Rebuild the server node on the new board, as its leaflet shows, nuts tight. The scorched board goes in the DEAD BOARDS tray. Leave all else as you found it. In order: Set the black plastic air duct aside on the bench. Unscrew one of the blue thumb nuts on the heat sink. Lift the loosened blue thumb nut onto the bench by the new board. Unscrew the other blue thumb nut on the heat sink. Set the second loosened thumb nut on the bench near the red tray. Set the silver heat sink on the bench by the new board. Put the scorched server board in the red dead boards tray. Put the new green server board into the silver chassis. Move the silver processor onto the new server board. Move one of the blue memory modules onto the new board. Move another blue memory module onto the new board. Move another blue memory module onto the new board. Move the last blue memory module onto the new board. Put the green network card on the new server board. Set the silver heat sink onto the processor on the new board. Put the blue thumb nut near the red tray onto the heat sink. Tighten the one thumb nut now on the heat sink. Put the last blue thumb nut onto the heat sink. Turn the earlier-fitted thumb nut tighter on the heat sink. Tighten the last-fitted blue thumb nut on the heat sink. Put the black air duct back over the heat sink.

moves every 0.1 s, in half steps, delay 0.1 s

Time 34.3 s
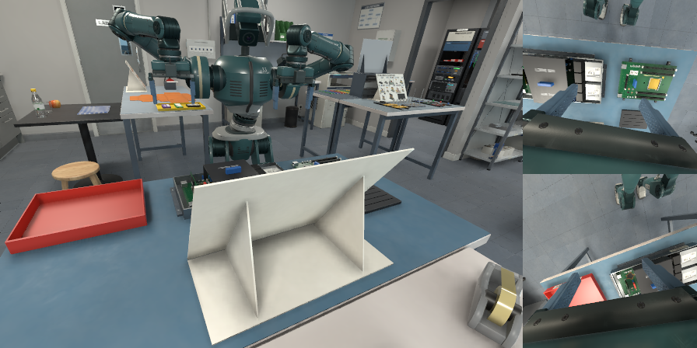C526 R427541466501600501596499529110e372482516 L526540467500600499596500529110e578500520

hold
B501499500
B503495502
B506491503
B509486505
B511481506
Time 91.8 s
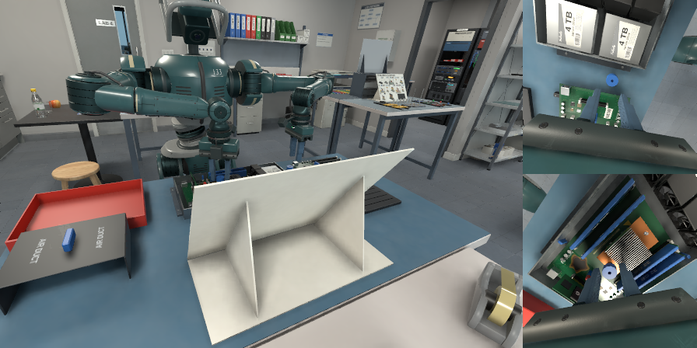C526 R471590424500600501598500482033e399525403 L535585464500600499458501591033e567526533

R500500500499612502500
R500500500500612500500
R500500500500612500500
R500500500500610500500
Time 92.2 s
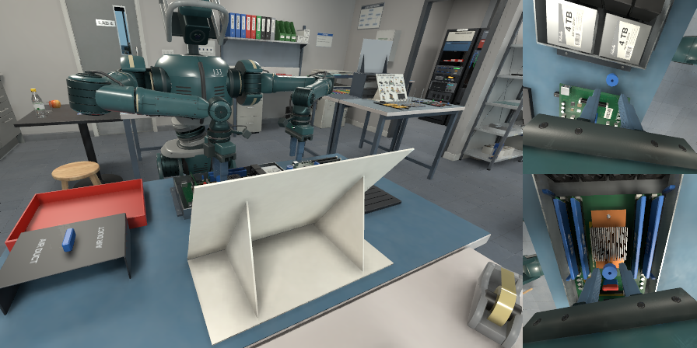C526 R471590425500600501552501415033e399525403 L535585464500600499458501591033e567526533

R500500500500612500500
R500500500500612500500
R500500500499612502500e500492500
R500500500499612502500
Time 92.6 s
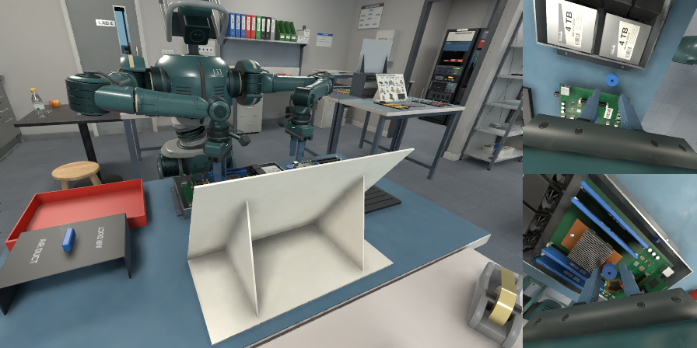C526 R471590424500600501473501404033e399526402 L535585464500600499458501591033e567526533

R500500500500612500500
R500500500500612500500
R500500500502612501500
R500500500502610501500
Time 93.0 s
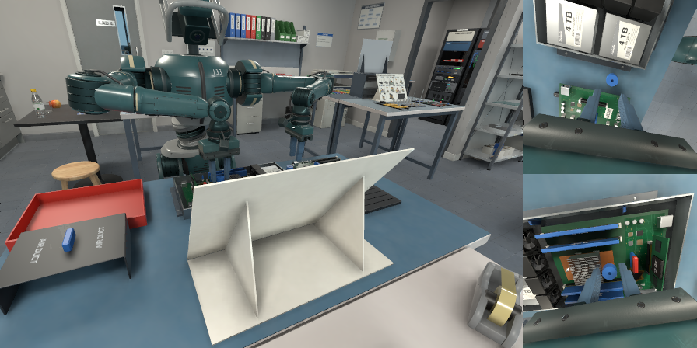C526 R471590424500600500410500457033e399525403 L535585464500600499458501591033e567526533

R500500500500612500500e502490501
R500500500499612502500
R500500500499612502500
R500502500500604500500
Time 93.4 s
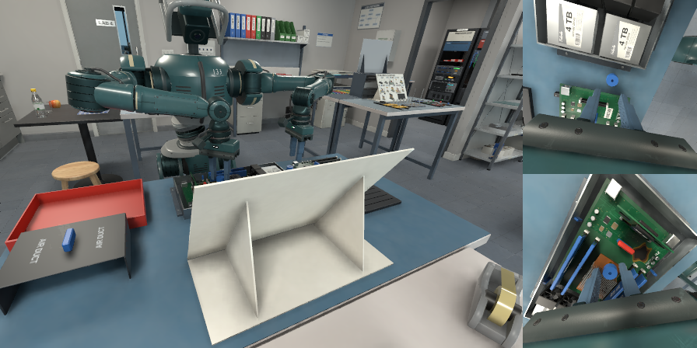C526 R471590424500600501407500537033e399523403 L535584464500600499458501591033e567526533

R500500500500566500500
R500500500500524500500 L500500500
hold
hold
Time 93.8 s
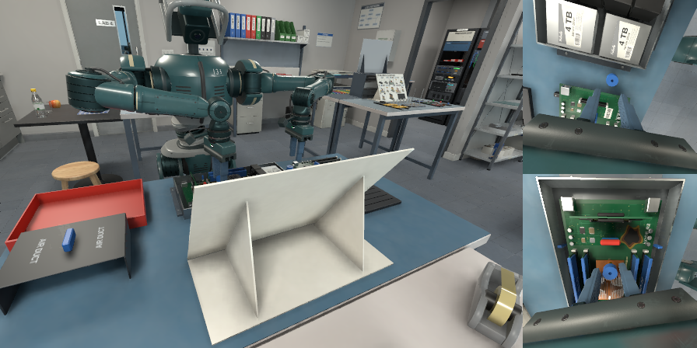C526 R471590424500600500437500577033e399524403 L535585464500600499458501591033e567526533

R500500500500500500485
hold
hold
hold
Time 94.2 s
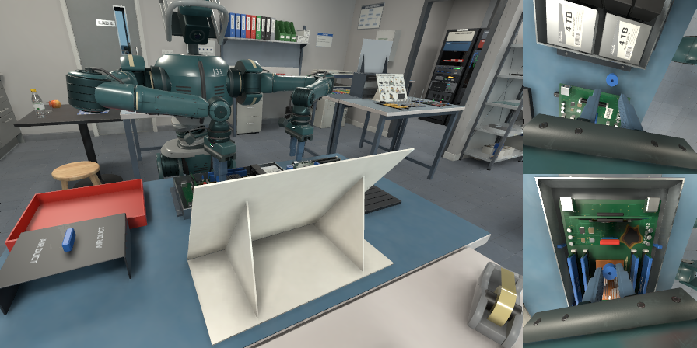C526 R471590425500600500437500577023e399524403 L535585464500600499458501591033e567526533

R500500500500492500500
R500500500500454500495
R500500500500412500500
R500500500500392500500
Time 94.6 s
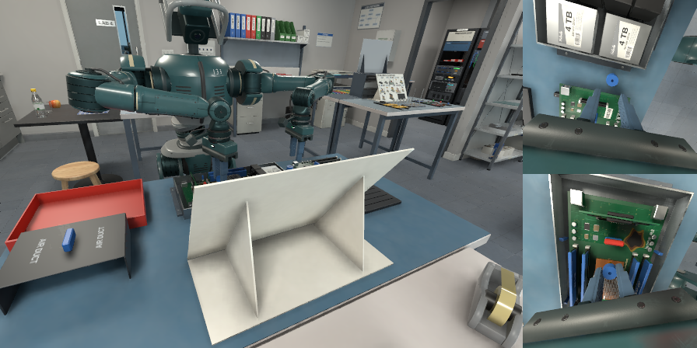C526 R471590425500600500420500561023e399524403 L535585464500600499458501591033e567526533

R500500500500388500500
R500500500501388498500
R500500500501388498500
R500500500500388500500
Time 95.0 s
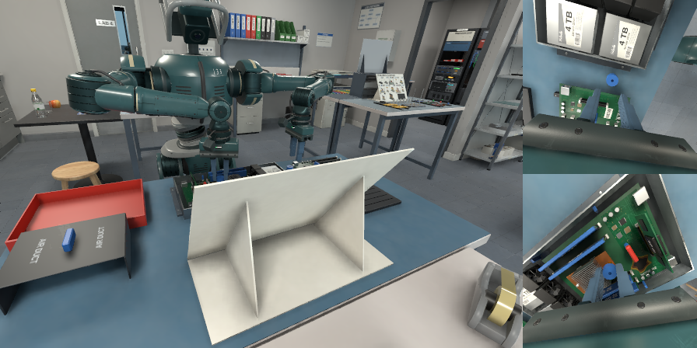C526 R471590425500600501402500482023e399525403 L535585464500600499458501591033e567526533

R500500500500388500500
R500500500501388498500e500498500
R500500500501388498500
R500500500501388498500
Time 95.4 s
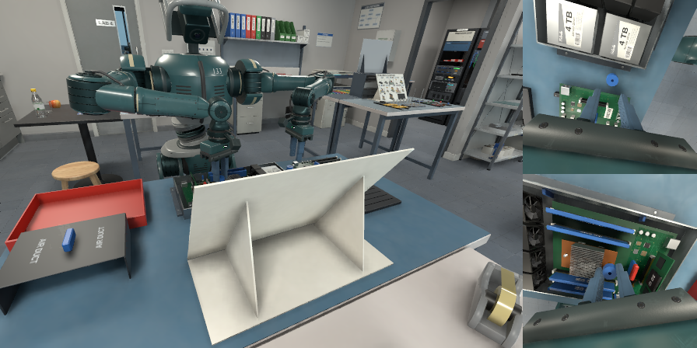C526 R471590425500600501448500415023e399525403 L535584464500600499458501591033e567525533

R500500500501388498500
R500500500501388498500
R500500500501388498500
R498500499501386498500
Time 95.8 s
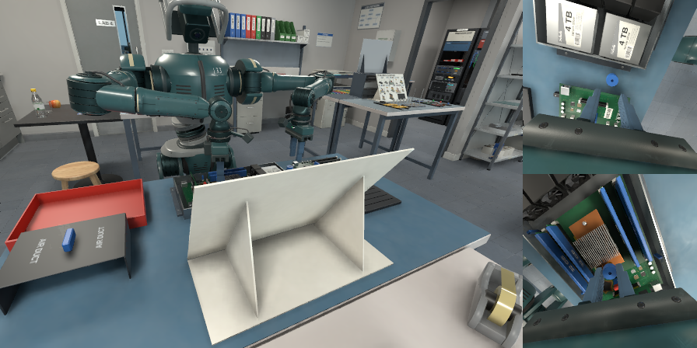C526 R471590425500600500528500404023e399525403 L535585464500600499458501591033e567525533

R498500499501388498500
R498500499501388498500
R500500500500388500500
R500500500500388500500
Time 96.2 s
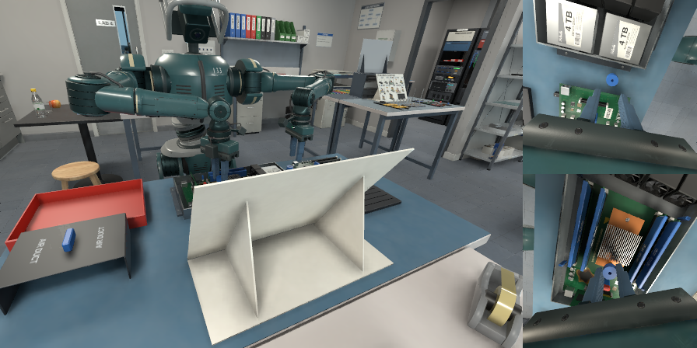C526 R471590425500600501590500457023e399526402 L535585464500600499458501591033e567525533

R498500499500388500500
R499500497500388500500
R499500497500388500500
R501500498500386500500
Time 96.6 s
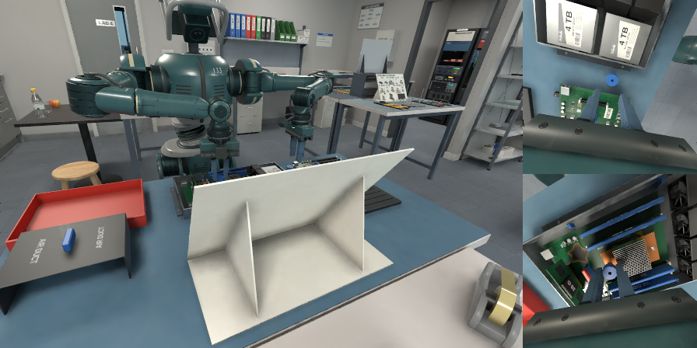C526 R471590425500600501592500538023e399527402 L535585464500600499458501591033e567525533

R501500498500388500500e502492501
R500500500501388498500
R500500500501394498500
R500500500501434498500
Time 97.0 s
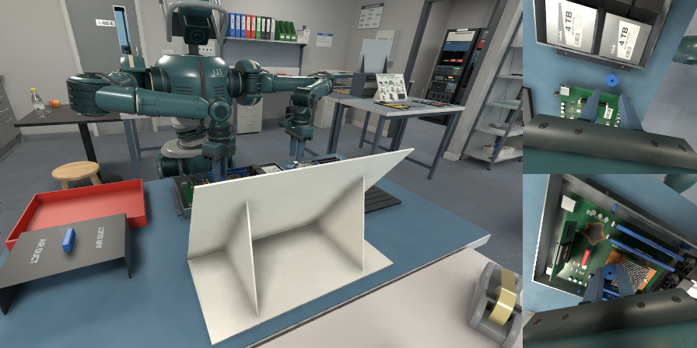C526 R471590425500600501534499594023e399526403 L535585464500600499458501591033e567526533

L500500500
R500500500500496500500
hold
R500500500500500500511
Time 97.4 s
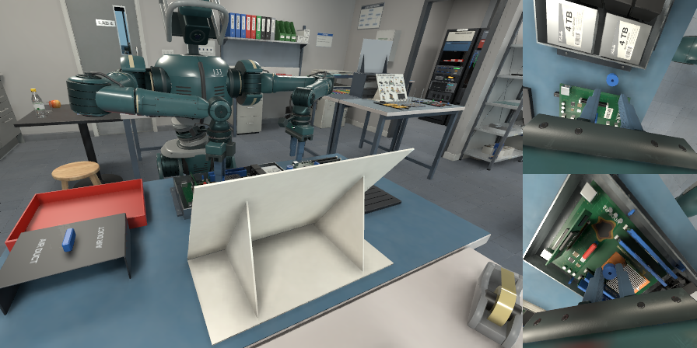C526 R471590425500600501515499599023e399526403 L535585464500600499458501591033e567526533

hold
hold
hold
R500500500500508500500
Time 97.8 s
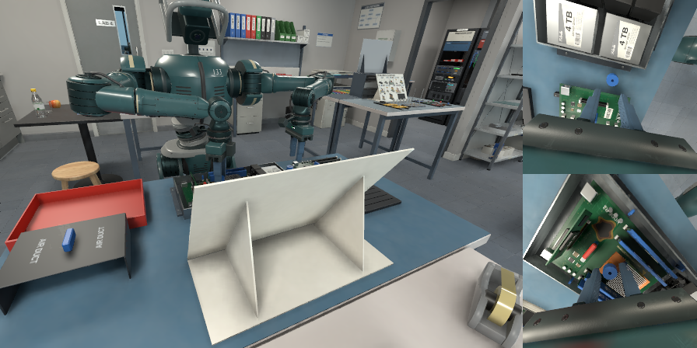C526 R471590425500600501515500599034e399526403 L535585464500600499458501591033e567526533

R500500500500546500500
R500500500500588500500
R500500500500608500500
R500500500500612500500
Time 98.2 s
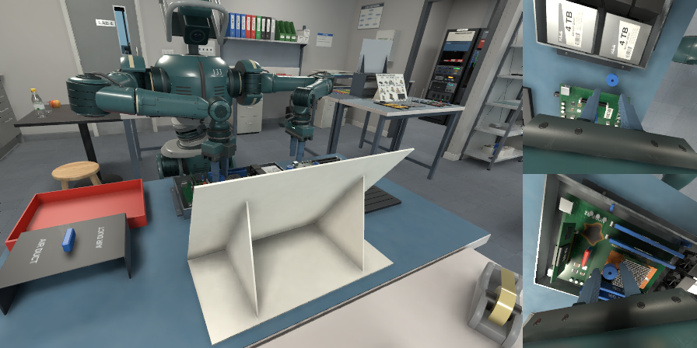C526 R471590425500600501555500583034e399526403 L535585464500600499458501591033e567526533

R500500500500614500500
R500500500500612500500e500494500
R500500500500612500500
R500500500500612500500
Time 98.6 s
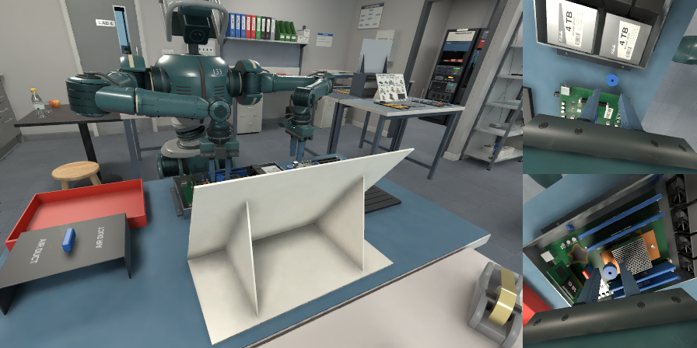C526 R471589424500600501599500514034e399526402 L535584464500600499458501591033e567526533

R500502500502612501500
R500500500500612500500
R500500500500612500500e502494501
R500498500500612500500
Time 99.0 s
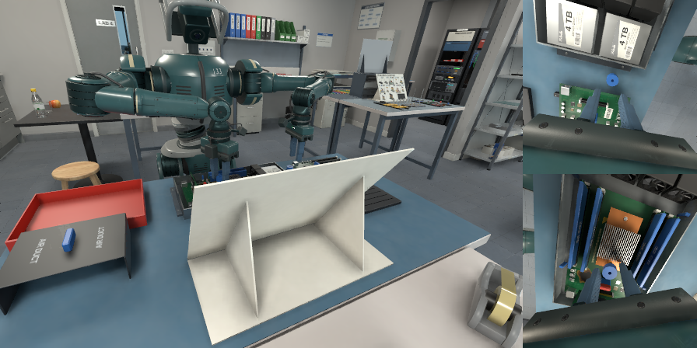C526 R471590425500600501577500436034e399526402 L535585464500600499458501591033e567526533

R500500500500612500500
R500500500499614502500
R500500500501612503500
R500500500500612500500
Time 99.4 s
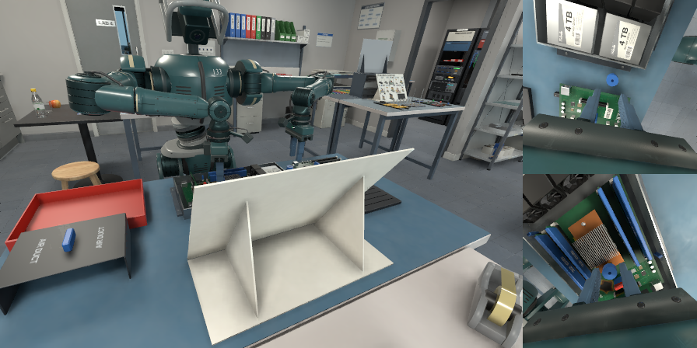C526 R471590425500600501504501400034e399525403 L535585464500600499458501591033e567526533

R500500500500612500500e500496500
R500500500500614500500
R500500500500614500500
R500502500500612500500
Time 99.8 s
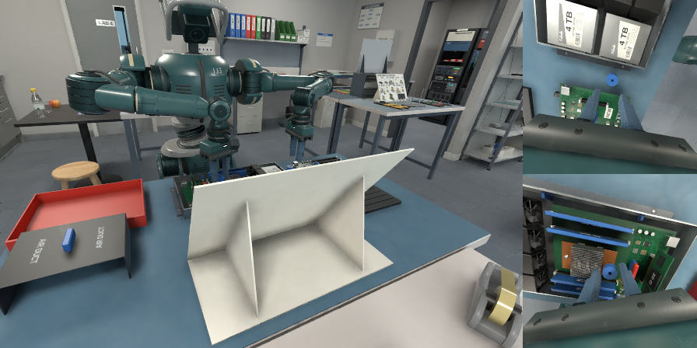C526 R471590425500600501428501430034e399525403 L535585464500600499458501591033e567525533

R500500500499610502500e502490501
R500500500501612503500
R500498500500612500500
R500498500500612500500
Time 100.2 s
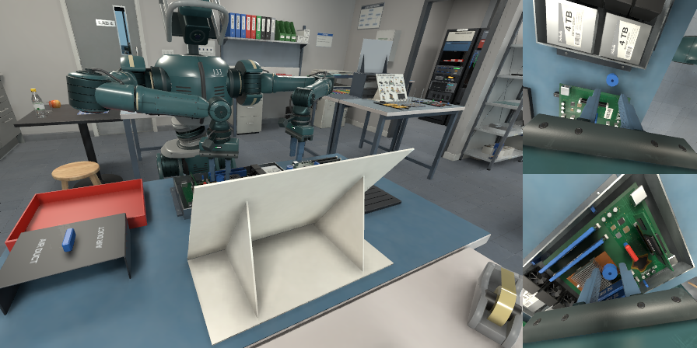C526 R471590424500600501400500506034e399524403 L535585464500600499458501591033e567526533

R500500500500612500500
R500500500502604501500
R500500500502564501500
R500500500500524500500
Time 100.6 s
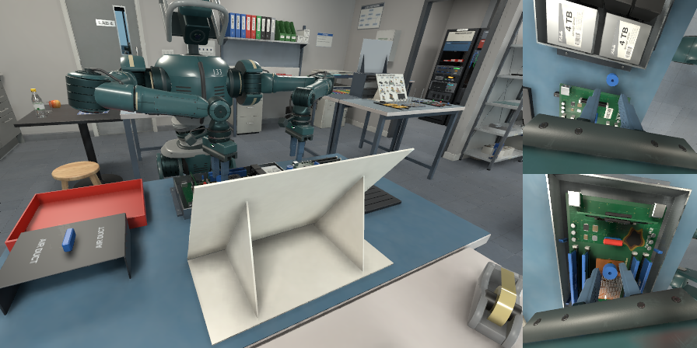C526 R471589424500600501433499574034e399524403 L535585464500600499458501591033e567526533

hold
hold
R500500500500498500485
hold
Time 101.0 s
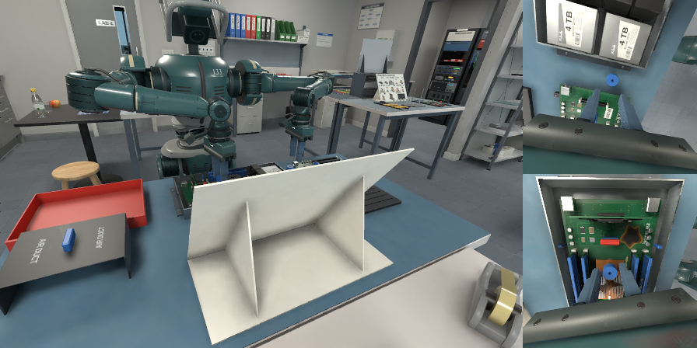C526 R471590424500600501436500577032e399524403 L535585464500600499458501591033e567526533

R500500500500500500500
hold
R500500500500492500500
R500500500500454500495
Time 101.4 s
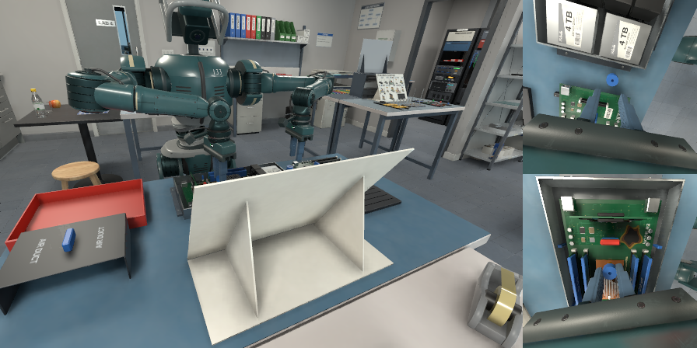C526 R471590425500600501436499576023e399524403 L535585464500600499458501591033e567526533

R500500500500412500500
R500500500500392500500
R500500500500390500500e500496500
R500500500501388498500
